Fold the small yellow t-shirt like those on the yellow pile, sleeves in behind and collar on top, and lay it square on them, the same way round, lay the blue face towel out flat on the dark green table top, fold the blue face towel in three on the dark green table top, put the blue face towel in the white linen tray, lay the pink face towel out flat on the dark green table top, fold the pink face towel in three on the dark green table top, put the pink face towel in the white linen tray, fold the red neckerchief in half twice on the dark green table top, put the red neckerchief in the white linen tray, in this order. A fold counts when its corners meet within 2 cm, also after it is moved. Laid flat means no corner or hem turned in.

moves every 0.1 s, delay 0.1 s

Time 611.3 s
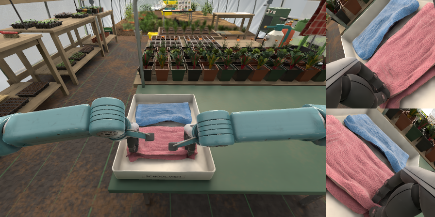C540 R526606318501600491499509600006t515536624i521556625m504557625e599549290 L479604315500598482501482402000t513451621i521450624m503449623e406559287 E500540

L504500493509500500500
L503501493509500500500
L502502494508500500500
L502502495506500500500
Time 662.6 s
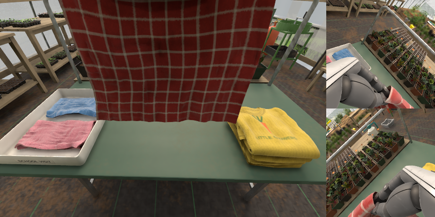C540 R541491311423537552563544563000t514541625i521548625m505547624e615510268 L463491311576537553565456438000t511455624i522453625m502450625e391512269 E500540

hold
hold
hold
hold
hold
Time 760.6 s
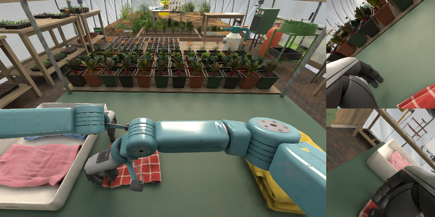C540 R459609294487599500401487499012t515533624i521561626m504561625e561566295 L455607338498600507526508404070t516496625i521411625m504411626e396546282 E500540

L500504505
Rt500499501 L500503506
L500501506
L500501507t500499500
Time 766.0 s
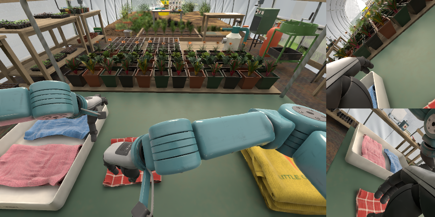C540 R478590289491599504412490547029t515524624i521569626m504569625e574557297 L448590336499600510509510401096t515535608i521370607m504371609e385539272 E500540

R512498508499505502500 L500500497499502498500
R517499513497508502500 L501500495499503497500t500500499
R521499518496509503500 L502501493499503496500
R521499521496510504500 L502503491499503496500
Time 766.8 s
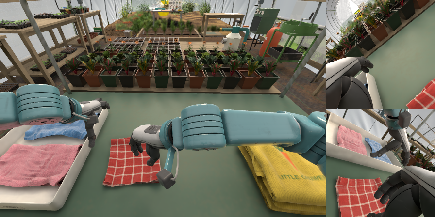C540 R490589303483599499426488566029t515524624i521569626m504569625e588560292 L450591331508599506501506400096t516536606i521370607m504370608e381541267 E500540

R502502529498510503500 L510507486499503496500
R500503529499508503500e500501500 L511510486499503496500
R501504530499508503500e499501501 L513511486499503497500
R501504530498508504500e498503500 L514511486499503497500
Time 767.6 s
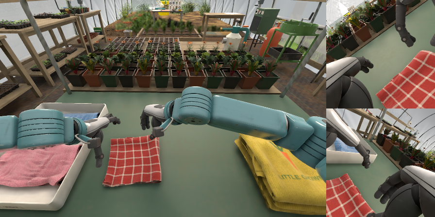C540 R491592328473596499449486585029t515524624i521569626m504569625e588563292 L460600319519598501493502400096t516536606i521370607m504370608e381545266 E500540

R497514519499510504500 L513516494497503496500
R496513513499508503500 L509513497497502497500
R496511506499506502500 L505509498498502498500e501501502
R497506502
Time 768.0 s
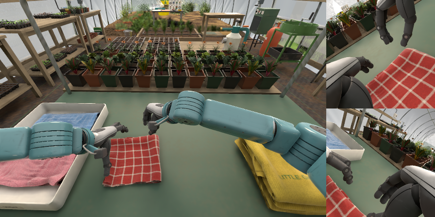C540 R490597336468595501463486592029t515524624i521569626m504569625e584567291 L466606315524597496489499401096t516536606i521370607m504370608e382549268 E500540

hold
hold
hold
hold
L501500501501499501500t500497503i500503503m500503503
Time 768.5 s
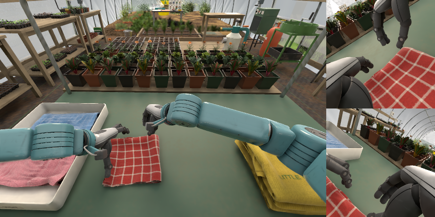C540 R489599336467594501465486593029t515524624i521569626m504569625e583568291 L466607315525597495488498401096t516536606i521370607m504370608e383548268 E500540

L503500501501499503500t500496505i500506504m500505504
L505501500500499506500i500506505m500505505
L505501500501499507500t500497503m500504503
L505500501501499507500t500499500i500500501m500501500
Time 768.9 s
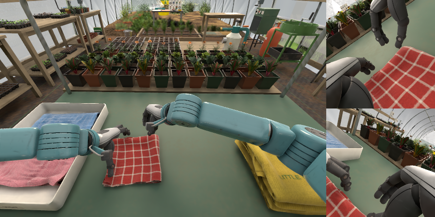C540 R489599336467594502465486593029t515524624i521569626m504569625e583568291 L467607315519598496489498401096t515532611i521376611m504374613e385548271 E500540

L506500501501498508500t500494503i500504502m500503501
L506500501501498508500t500499501i500501500m500501500
L506501500501499508500t500497502i500504502m500502501
L505501500501499507500t500495503i500506503m500503501
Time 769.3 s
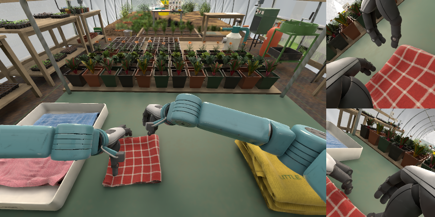C540 R489599336467594502465486593029t515524624i521569626m504569625e583568291 L469608316508600498492499400096t516529613i521378613m504377614e391548277 E500540

L505500501501498507500t500502499i500499499m500499500
L505500501501498507500t500501500i500498499m500499500
L505500500501499507500t500499501i500499500m500500501
L504501500501499505500t500502499i500498499m500499500
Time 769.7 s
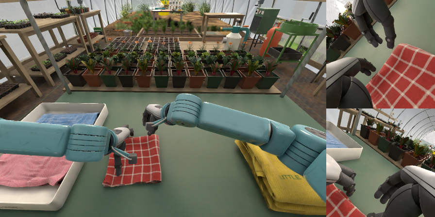C540 R489599336467594502465486593029t515524624i521569626m504569625e583568291 L471608316498600500494499400096t516528613i521379613m504377614e397548283 E500540

L503501500501499504500
hold
hold
hold
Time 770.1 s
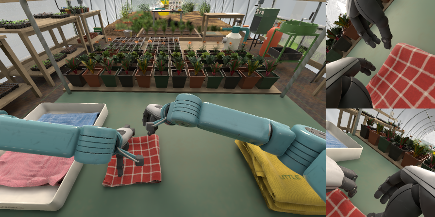C540 R489599336467594502465486593029t515524624i521569626m504569625e583568291 L472608316493600501495500400096t515530613i521377612m504376614e401548286 E500540

L503502502499498501500
L505505503498497502500
L505506502499497501500
L503505499500497500500
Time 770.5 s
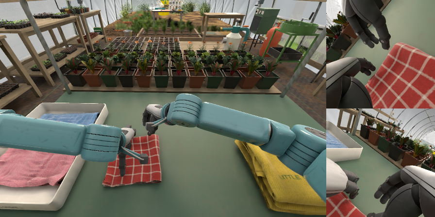C540 R489599336467594501465486593029t515524624i521569626m504569625e583568291 L473609317491600499498499400096t515530612i521377612m504376614e404548287 E500540

L502503497e504499502
L501503497
L500503498
L500504498
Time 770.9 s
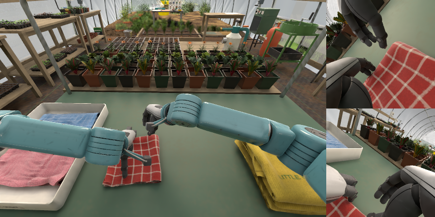C540 R489599337467594502465486593029t515524624i521569626m504569625e583568291 L474611316492600499500499400096t515530612i521377612m504376614e405549289 E500540

L500503499
hold
hold
hold
L500502500
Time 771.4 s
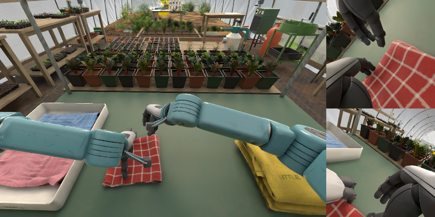C540 R489599336467594501465486593029t515524624i521569626m504569625e583568291 L474612316492600499500499400096t515530612i521377612m504376614e405549288 E500540

L499504500
L499506500
L499507500
L499508500
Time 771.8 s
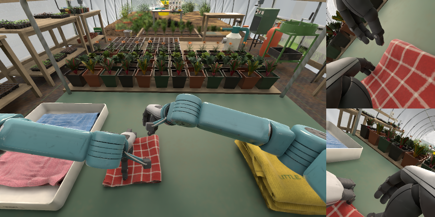C540 R489599337467594502465486593029t515524624i521569626m504569625e583568292 L474613316492600499500499400096t516531612i521377612m504376614e405550288 E500540

R500501500500501500500 L499508500
Lt500499501i500500501
hold
Lm500501501
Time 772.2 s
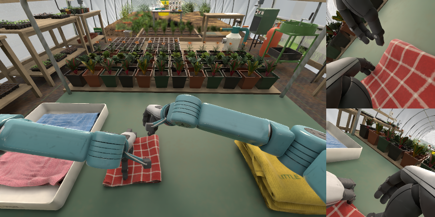C540 R489599337467594502466486593029t515524624i521569626m504569625e583569292 L474613316492600499500499400096t515531612i521376612m504375613e405551289 E500540

R500500501 Lt500498501
hold
R500501501 Li501501501
R500504501 Lt500497502
R500507502
R499509502 Li501502501m501502502
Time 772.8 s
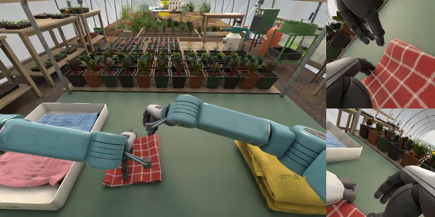C540 R489600337467594502466486593029t515524624i521569626m504569625e583569292 L474613316492600500500500400096t515532611i521376613m504376613e405551289 E500540

R499510502 Lt500496502
R500511502
R500510502 Lm501502501
R499509501 Lt500496503
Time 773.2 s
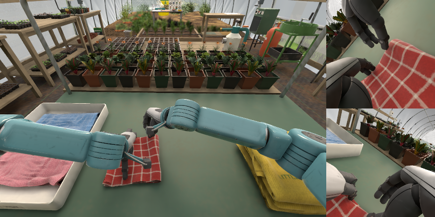C540 R489604337467594502466486593029t515524624i521569626m504569625e583571291 L474613316492600500500500400096t515531611i521376613m504376614e405551289 E500540

R499508501
R500506502
R500504502 Lt500496502
hold
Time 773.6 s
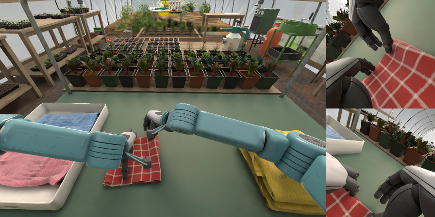C540 R489607338467594502466486593029t515524624i521569626m504569625e583573290 L474613316492600500500500400096t515531612i521376613m504376614e405551289 E500540

hold
hold
R500501500 Lt500500501i501503501m500502501
R499502500 Lt500497502i500504502
R499503501 Lt500496503i500505503
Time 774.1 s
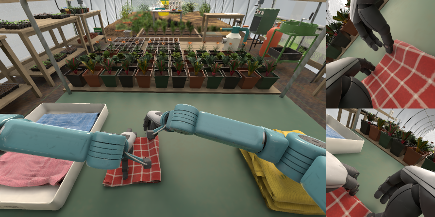C540 R489607338467594502466486593029t515524624i521569626m504569625e583573290 L474613316492600500500500400096t515531611i521377613m504376614e405551289 E500540

R498504501 Lm500502501
R498504500
R499504500
R500504501 Li500504502
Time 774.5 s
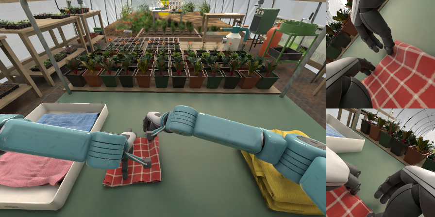C540 R488609338467594502466486593029t515524624i521569626m504569625e582574290 L474613316492600500500500400096t515532611i521377613m504376614e405551288 E500540

R500504501 Lt500496502
R501505501 Lt500497502
R503504501500500500500 Li500503502
R504505501 Lt500496502i500504502
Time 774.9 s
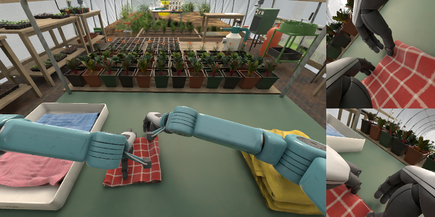C540 R488609338467594502466486593029t516525624i521569626m504569625e582574290 L474613316492600500500500400096t515532611i521377613m504376613e405551289 E500540

hold
R503504501500500500500
R504505501t497499500 Lt500496503i500504503
R504505502t496499500 Lt500494504i500505503m500503502
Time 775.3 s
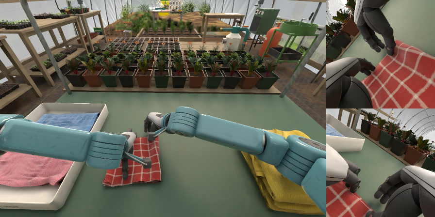C540 R489609338466594502466486593028t518526624i521569626m504569625e583574289 L474613316492600500500500400096t515531611i521377613m504376613e405551289 E500540

R504505502t495498501 Li500506503
R505505502t494497501
R505505502 Lt500496502i500504502
R505506502t493496500 Lm500502501
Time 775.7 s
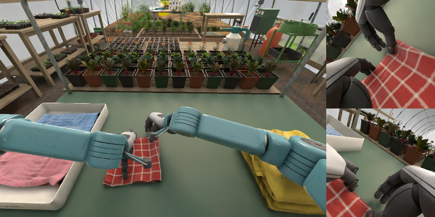C540 R491609338466594502466486593026t518527624i521569626m504569625e584574289 L474613316492600500500500400096t515530612i521378613m504376614e405551289 E500540

R505506501t492495500 Lt501497502i500503502
R505507501
R505506502t491494500
R506507502t491493501
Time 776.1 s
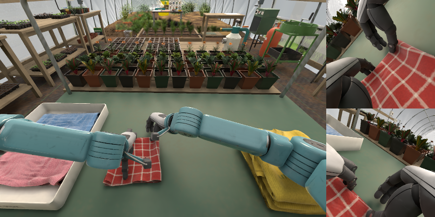C540 R491609338465594502466485593026t518528624i521569626m504569625e585574289 L474613316492600500500500400096t515531612i521378613m504376614e405551289 E500540

R506507502t490493501
R505507502t491493501 Lt500498502i500502502
Rt490492500 Lt500498501i500502501
hold
Rt490492500 Lt500499501
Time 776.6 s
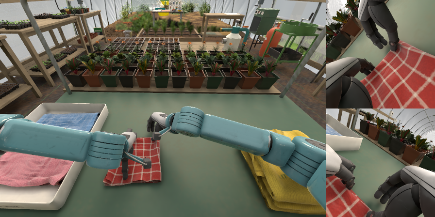C540 R492609338465594502466485593027t516527624i521569626m504569625e586574288 L474613316492600500500500400096t515531612i521378613m504376614e405551289 E500540

Rt491492500
Rt491492500 Lt500497502
hold
Rt491492500 Lt500498501
hold
R504508501t491491501
R505508501
R507508501
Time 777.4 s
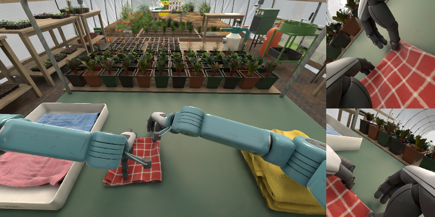C540 R492609338465594502466485593028t515525624i521569626m504569625e586574288 L474613316492600500500500400096t515531612i521377613m504376614e405551289 E500540

R507508501
R506508501
R507508502
R507508502
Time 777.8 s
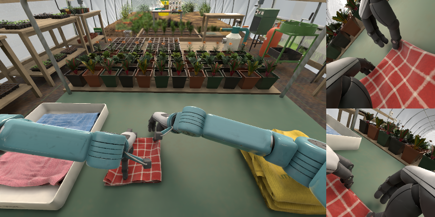C540 R494609338465594502466485593029t515525625i521569626m504569625e587574288 L474613316492600500500500400096t515531612i522377613m504376614e405551289 E500540

R507508501
R507508501
R507509501
R507509502
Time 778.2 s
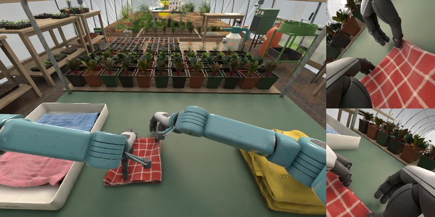C540 R495609338465594502466485593029t516524625i521569626m504569625e588574288 L474613316492600500500500400096t515531612i522377613m503376614e405551289 E500540

R507508502
R507508502t489492499 Lt500499501
R508508501
R506509501t488493499
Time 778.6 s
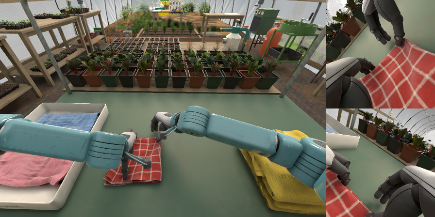C540 R496609338465594502466485593030t516524624i521569626m504569625e589574287 L474613316492600500500500400096t515531612i522377613m503376614e405551289 E500540

R505508502
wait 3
Rt488494500
hold
hold
Rt488495500
hold
hold
R501502502500500499500
R502502502
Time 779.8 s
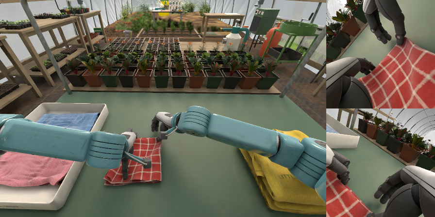C540 R497609338465594502466486593030t515524625i521569626m504569625e590574287 L474613316492600500500500400096t515531612i522377613m503376614e405551289 E500540

R503498501
R504494500t493497499
R503490499t495498499
R501489498t499500500
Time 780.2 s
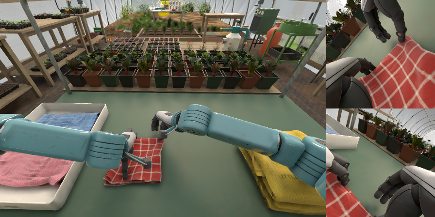C540 R497607338466594502466486593033t507520624i521569626m504569625e590573287 L474613316492600500500500400096t515531612i521377613m503376614e405551289 E500540

R501490497t507504501
R502492496t509504501
R502494496t508504500
R501496497
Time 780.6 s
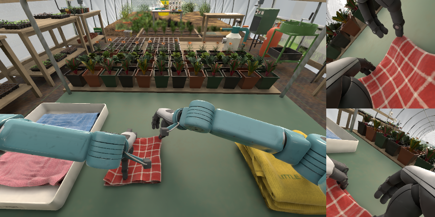C540 R498603336466594502466486593031t511523625i521569626m504569625e591571288 L474613316492600500500500400096t515531612i521377613m503376614e405551289 E500540

R500498499
hold
hold
hold
hold
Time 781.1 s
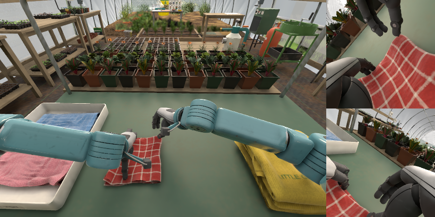C540 R498601335466594502466486593029t515525624i521569626m504569625e592571288 L474613316492600500500500400096t515531612i521377613m503376614e405551289 E500540

hold
R499501502
hold
R500501501
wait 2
Li500502501m501501500
L498507498t500501499i500499499m501499499
Lt501502498i500496497m501496497
L499507498t501502497i500495496m500496496
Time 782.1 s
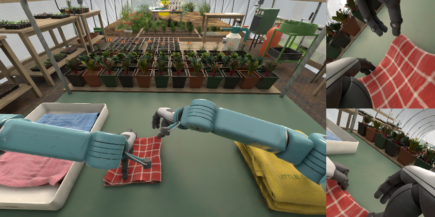C540 R498602335466594502466486593029t515525624i521569626m504569625e592571287 L474613316492600499500499400096t515531612i522377612m504376613e405551288 E500540

L499506497t500503497m500496497
Lt500502497i500497498m500497498
L499503498
L499503498
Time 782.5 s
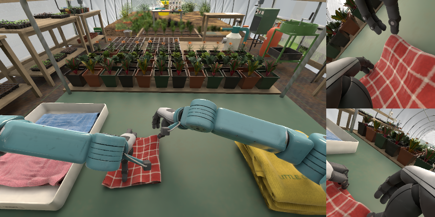C540 R498602335466594502466486593029t515525624i521569626m504569625e592571287 L474614315492600499500499400096t515535608i521371608m504371609e405551288 E500540

Lt501499500i499501500
Lt501499501i500503502m500501500
Lt500496503i500505503m500502501
Lt500495504i500506504m500503501
Li500506504
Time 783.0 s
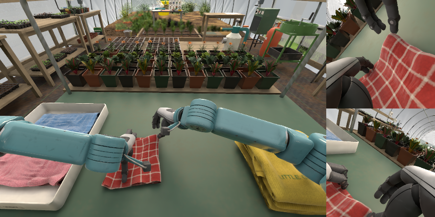C540 R498601335466594502466486593029t515525624i521569626m504569625e592571287 L473614315492600499500499400096t515535607i521371608m504371609e405551288 E500540

Lt500495504m500502501
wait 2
Lt501497503
Lt501495504i500505503m500502501
Lt501494505i500506504
L500504500t501494504m500502502
hold
L499505500t501495503
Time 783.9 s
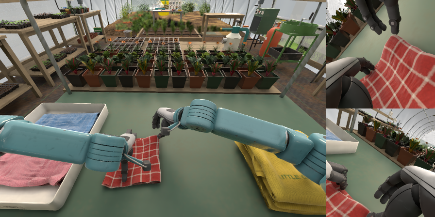C540 R498602335466594502466486593029t515525624i521569626m504569625e592571287 L474614315492600499500499400096t515532610i521375611m504375611e405551288 E500540

L499505500t501497502i500503502
L499504500t500498502
Lt500499501i500502501m500499500
hold
Li500501501
Lt501499500
L500499500t501500500
L500496500
L499491500499501499500
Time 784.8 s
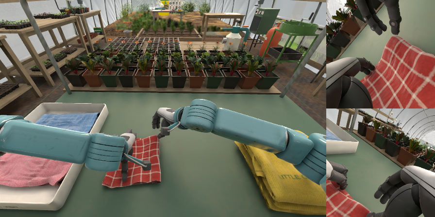C540 R498602335466594502466486593029t515525624i521569626m504569625e592571287 L474613315492600499500499400096t515533609i521375611m504374612e405551288 E500540

L498484501500502498500i500498498m500499500
L497480503500503497500
L497483503500503498500
L498492502
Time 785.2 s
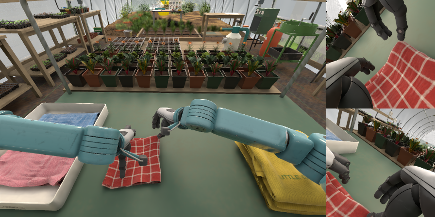C540 R498601335466594502466486593029t515525624i521569626m504569625e592571287 L473608315494600499497499400096t515533610i521375611m504373612e402548287 E500540

hold
hold
R500500500t500499500i500501500m500501500 L499498500t500500501m500502501
R500499500500500499500t500496500i500503500m500503500 L499496501500501500500t500494505i500506505m500507506
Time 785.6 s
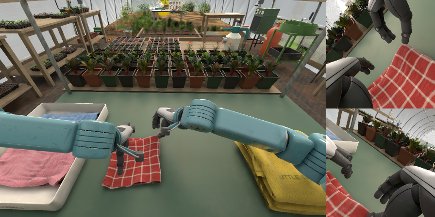C540 R498602335466594502466486593029t515525624i521569626m504569625e592571287 L472605316495600499496499400096t515533610i521374610m504373612e401547286 E500540

R500498500500501498500i500503500 L498494501t500490508i500511509m500512509
R499498500500501498500 L498493501501501499500t500489507i500511509m500512509
R499499500500500498500 L497492502501502499500i500512508m500513508
R499499500500500498500 L497492503t500495502i500514507m500513505
